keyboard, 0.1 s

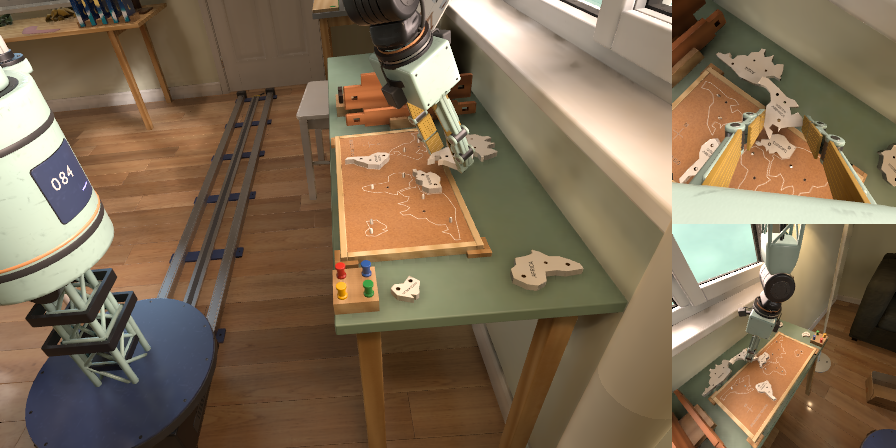R 180 425 741, 38 90 20, 49 -1 -87, 74. Camera 504, -6 62 78, 100 10 0

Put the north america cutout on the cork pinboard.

> a13 f1 w22 q1 x9
